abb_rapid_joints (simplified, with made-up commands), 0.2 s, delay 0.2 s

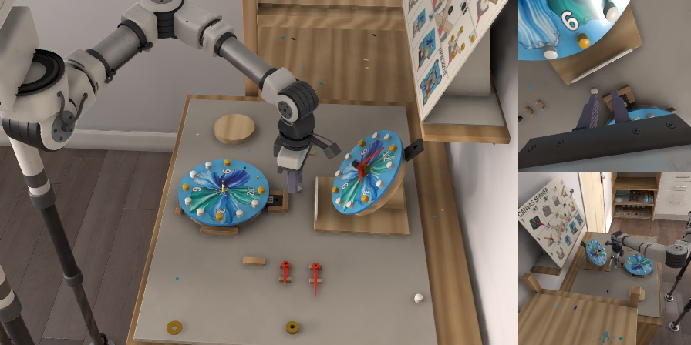R joints -63 98 100 108 86 78 -25, 716 83 60, 1 0 -100, -32 -95 0, 24. Torso joints 634. Base. Camera 658 -942 1089, -1 72 -70, 100 1 -1
MoveAbsJ [-62.7,97.5,100.1,107.6,86.1,77.8,-25.1], v10, fine, tool0;
g_MoveTo 24.0;
Set_torso [633.6];
Set_base [0.0,0.0,0.0];

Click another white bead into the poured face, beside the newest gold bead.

MoveAbsJ [-63.0,98.4,99.4,106.8,84.8,78.3,-32.4], v40, fine, tool0;
Set_base [0.0,0.1,0.0];
